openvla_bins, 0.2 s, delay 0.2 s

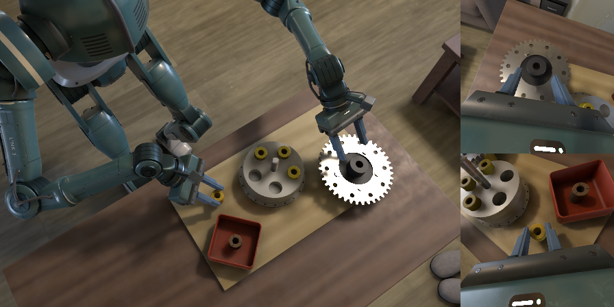R -35 102 1048, 69 42 59, -22 90 -38, 31. L 296 -15 1029, 40 79 46, -81 54 -23, 60. Base. Camera 1048, -1 -40 -92

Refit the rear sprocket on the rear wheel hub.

150 119 112 128 126 123 1 135 140 135 124 122 131 139 128 128 128
